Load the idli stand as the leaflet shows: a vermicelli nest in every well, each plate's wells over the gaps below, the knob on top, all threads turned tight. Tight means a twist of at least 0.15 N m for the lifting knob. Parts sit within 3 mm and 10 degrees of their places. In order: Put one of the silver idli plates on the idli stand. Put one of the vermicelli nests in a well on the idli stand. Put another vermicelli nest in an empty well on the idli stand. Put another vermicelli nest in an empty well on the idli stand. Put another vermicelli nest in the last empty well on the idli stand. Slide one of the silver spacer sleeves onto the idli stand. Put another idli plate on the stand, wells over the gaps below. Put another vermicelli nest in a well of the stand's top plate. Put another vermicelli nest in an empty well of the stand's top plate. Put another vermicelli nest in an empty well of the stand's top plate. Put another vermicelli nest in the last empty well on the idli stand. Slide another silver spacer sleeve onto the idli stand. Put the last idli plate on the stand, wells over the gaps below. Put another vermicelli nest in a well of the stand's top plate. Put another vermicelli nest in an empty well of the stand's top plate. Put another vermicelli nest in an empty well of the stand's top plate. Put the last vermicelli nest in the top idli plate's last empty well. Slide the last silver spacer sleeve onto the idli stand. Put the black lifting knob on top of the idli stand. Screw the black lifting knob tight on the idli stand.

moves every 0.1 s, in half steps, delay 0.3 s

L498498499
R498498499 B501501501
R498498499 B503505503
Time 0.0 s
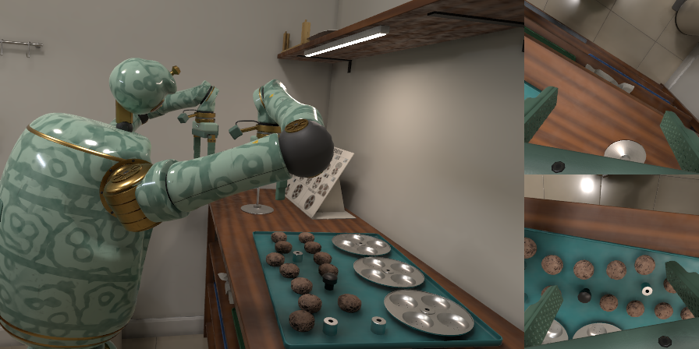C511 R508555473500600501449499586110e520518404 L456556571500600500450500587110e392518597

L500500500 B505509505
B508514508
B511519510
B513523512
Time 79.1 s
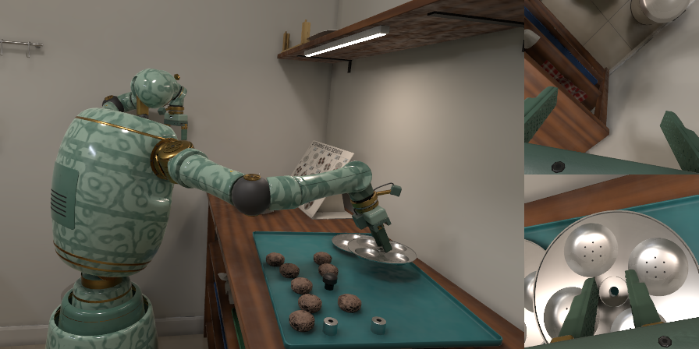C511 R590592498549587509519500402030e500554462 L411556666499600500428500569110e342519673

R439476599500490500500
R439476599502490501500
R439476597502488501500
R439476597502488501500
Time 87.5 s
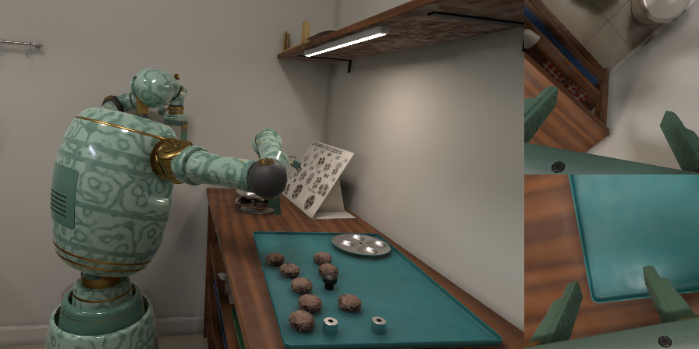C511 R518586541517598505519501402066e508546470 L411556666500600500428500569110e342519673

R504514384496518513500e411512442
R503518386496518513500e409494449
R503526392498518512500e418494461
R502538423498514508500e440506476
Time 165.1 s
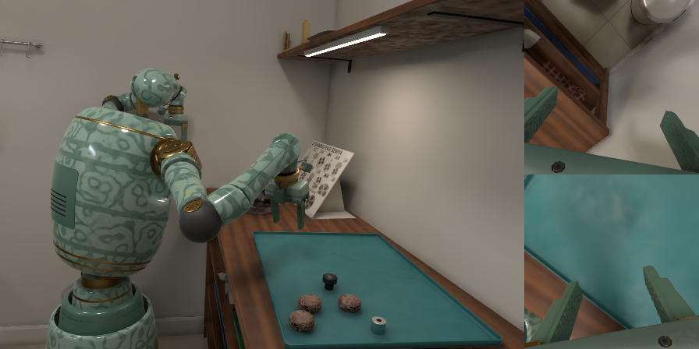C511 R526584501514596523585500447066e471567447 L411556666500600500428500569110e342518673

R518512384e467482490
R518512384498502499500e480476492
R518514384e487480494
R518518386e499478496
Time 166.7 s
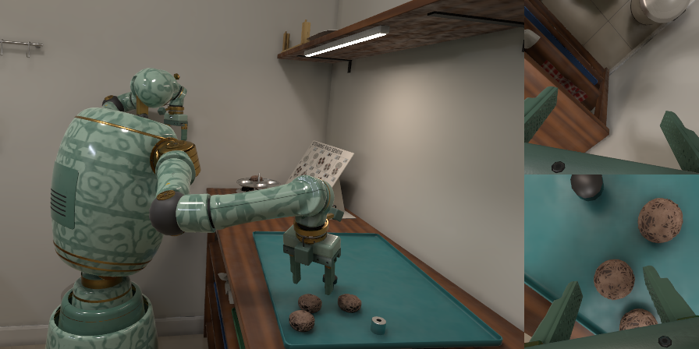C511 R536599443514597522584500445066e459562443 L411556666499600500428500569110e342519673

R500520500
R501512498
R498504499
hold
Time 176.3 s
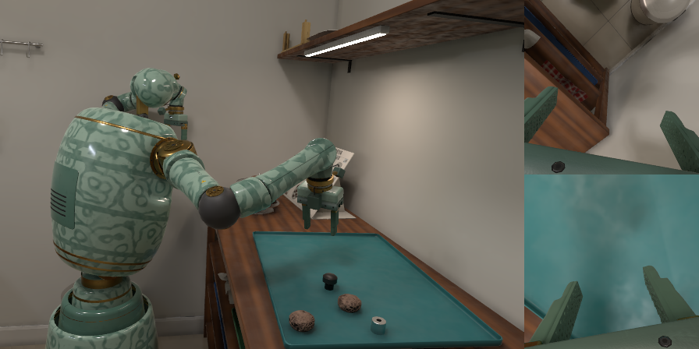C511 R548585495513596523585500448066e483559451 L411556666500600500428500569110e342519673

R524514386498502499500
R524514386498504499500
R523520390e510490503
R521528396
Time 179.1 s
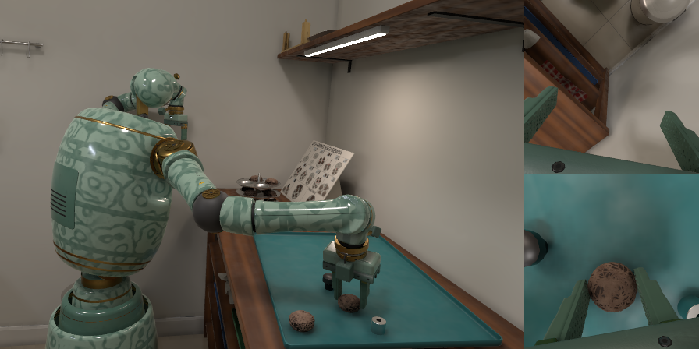C511 R558607446514597522583500445047e480561449 L411556666499600500428500569110e342519673

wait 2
R498472501
R496444507
R486430533e488482492
R477432562500498500500e482490490
R468448584e478498489
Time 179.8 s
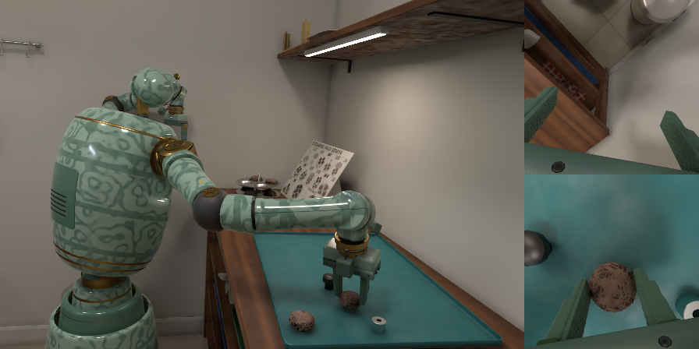C511 R558603446515597522583500445046e480560449 L411556666499600500428500569110e342519673

R462466599501498502500e477510493
R458474604502496501500e487512496
R457476606e494516500
R457474606e503512503
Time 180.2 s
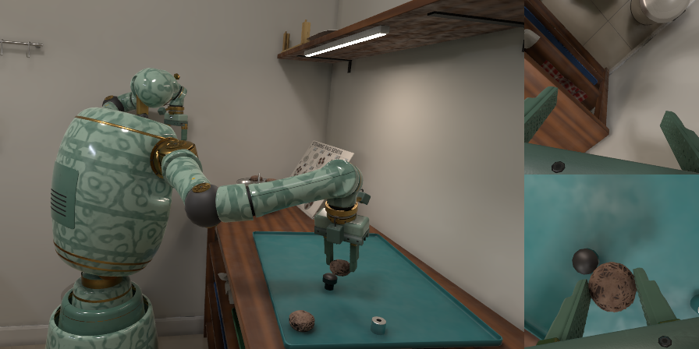C511 R553591460515597521584499445046e476557447 L411555666499600500428500569110e342519673

R457476606e511508505
R459476607502498501500e521502506
R457476606501496502500e528504513
R457476606e540500518
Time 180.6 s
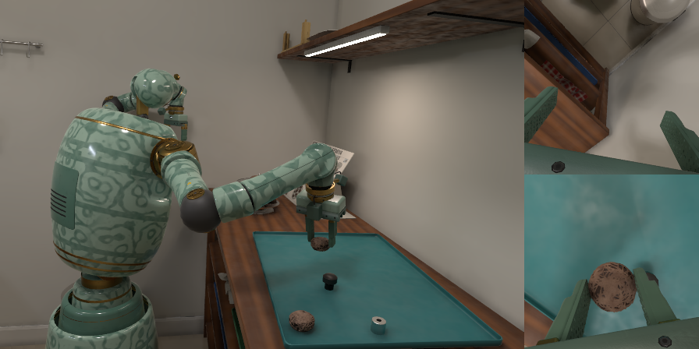C511 R544586482515597521584499446046e474560447 L411556666499600500428500569110e342519673

R459474607502498501500e547496523
R459476607502498501500e553494526
R457474606502496501500e561486533
R457474606
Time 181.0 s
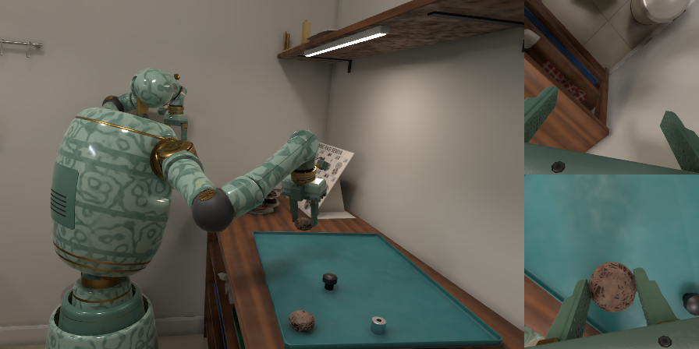C511 R535581505514597521585499448046e480561449 L411556666499600500428500569110e342519673

R458476604
R459476607502498501500
R457476606
R457474608502498501500
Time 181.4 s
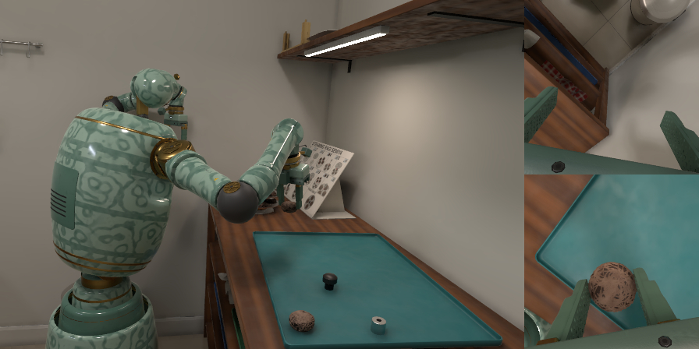C511 R527575527514597521586499449046e492557456 L411556666499600500428500569110e342519673

R457476606504496501500
R457480606e550432582
R457484606e544426591
R459488609502498501500e541436600
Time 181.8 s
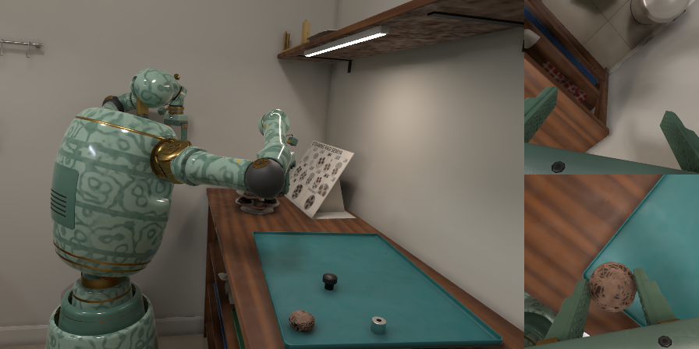C511 R518570549513597521587499450046e507545469 L411556666499600500428500569110e342519673

R459492609e534448608
R457496608502498501500e526456614
R457498608e517462618
R457504608502496501500e510472614
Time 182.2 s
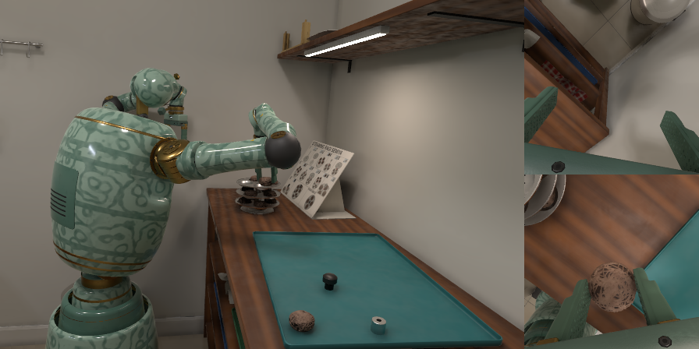C511 R509567572512597522588500452046e517531488 L411556666499600500428500569110e342519673

R457508608
R459512609502498499500
R460512605
R466512586
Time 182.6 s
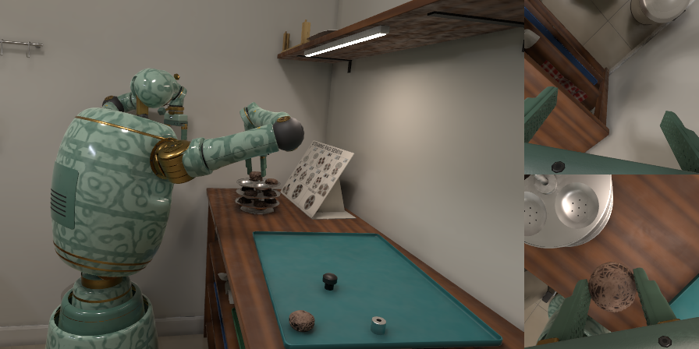C511 R501568595512597522588500453046e521522513 L411556666499600500428500569110e342519673

R474508565502498501500
R487504536
hold
hold
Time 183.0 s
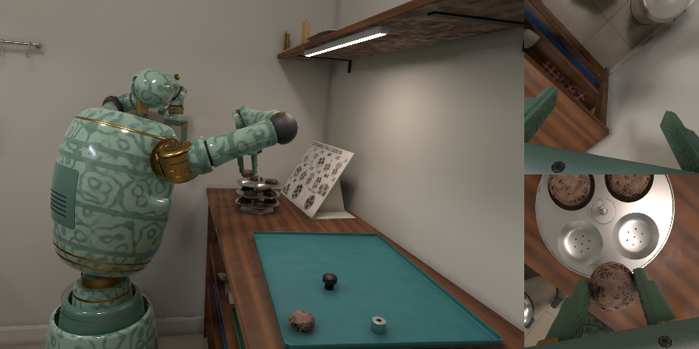C511 R493570614512597522589499454046e518520536 L411556666499600500428500569110e342519673

hold
R499506518
R499516539
R498524549
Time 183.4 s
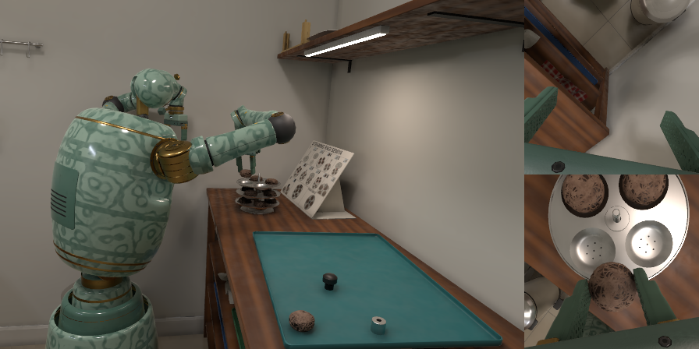C511 R492571617512597523589500454046e517521541 L411556666499600500428500569110e342519673

R498526548502500499500
R499526531
R500524515
R501524504
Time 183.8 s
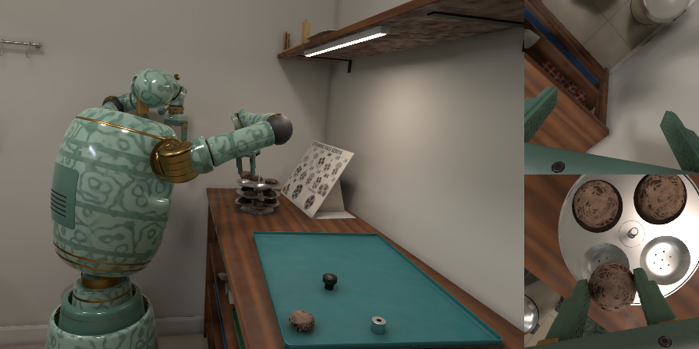C511 R492575625512597522589500454046e516522547 L411556666499600500428500569110e342519673

R500520500500500500510
R499512498
hold
hold
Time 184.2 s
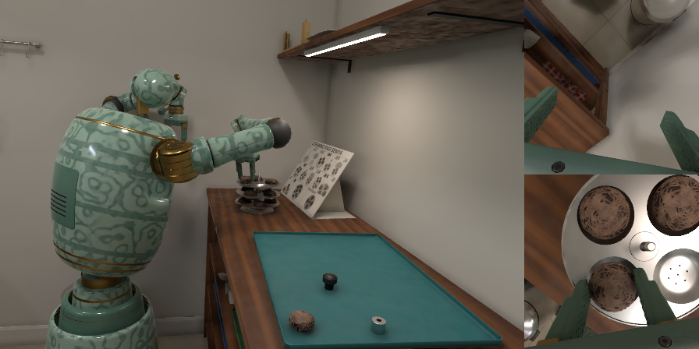C511 R492580629512597523589500454047e515525551 L411556666499600500428500569110e342519673

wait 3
R500474500
R502450494502500501510
R508444467500502500500
R518452434
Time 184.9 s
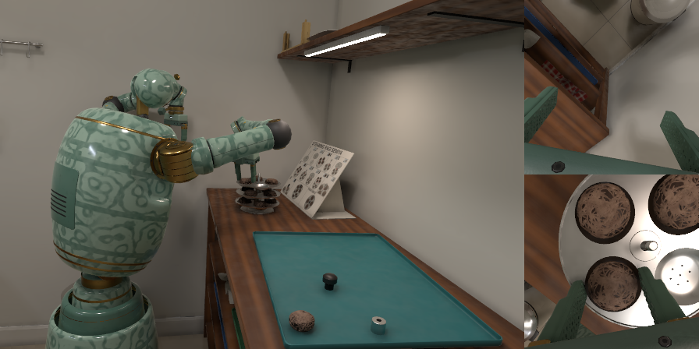C511 R492581629512597523589500454056e515526551 L411556666499600500428500569110e342519673

R525474411500504500500
R529498398499506502500
R530510394499506502500
R529512392498506499500
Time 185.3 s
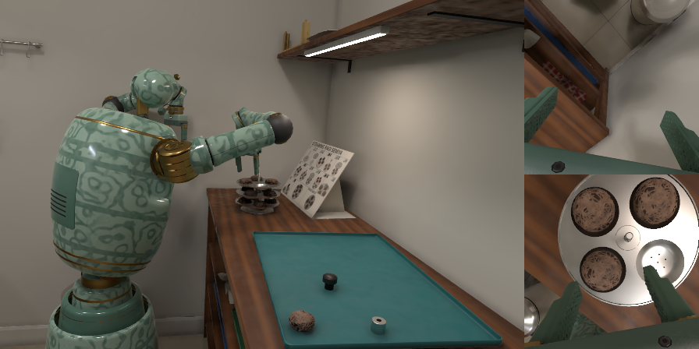C511 R494571622512596523589500454066e516521544 L411556666500600500428500569110e342519673

R529512392498506499500
R529510392498506501500
R530512392498506501500
R530512392498506499500
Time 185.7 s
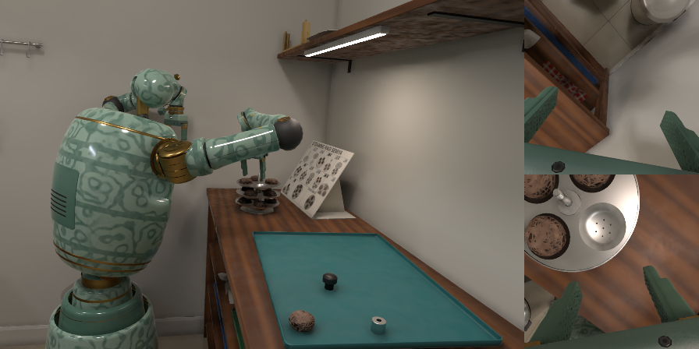C511 R500572601513596523587500450066e521524522 L411556666500600500428500569110e342519673

R528512394498506499500
R529510392498506501500
R530510392498506501500
R530512394498506499500
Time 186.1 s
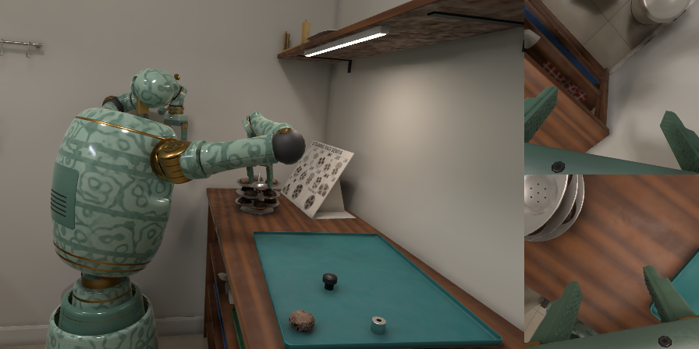C511 R507574578514596523584500446066e520530497 L411556666500600500428500569110e342519673

R526512393498506499500
R525512390498506499500
R524512392498506499500e424568427
R522512392498506499500e420566438
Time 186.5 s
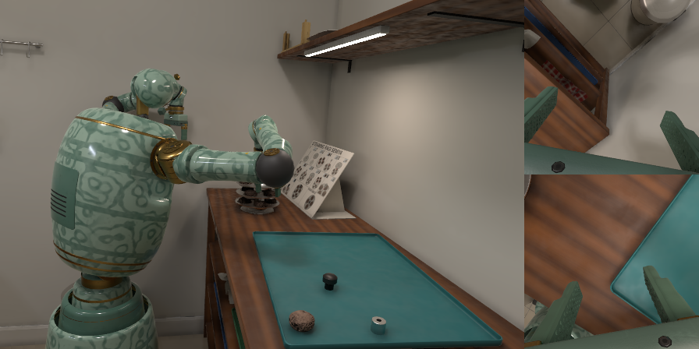C511 R513576556515596522582501443066e511542474 L411556666500600500428500569110e342519673

R520512391498506501500
R519512389498506501500
R517512390498506499500
R515510389498506499500
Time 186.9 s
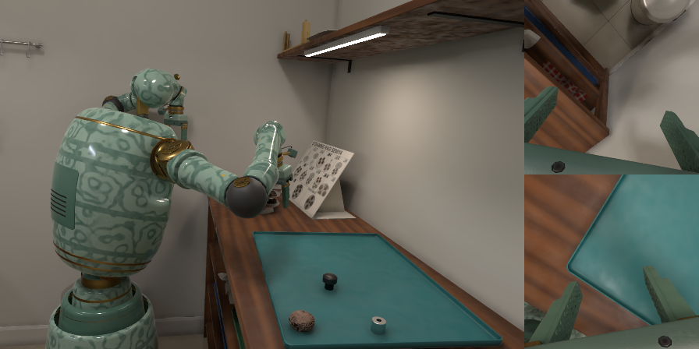C511 R518579533516596522580501440066e495557458 L411556666500600500428500569110e342519673

R513510387498506499500e418512473
R513512389498506499500
R511512388498506501500
R509512388498506501500
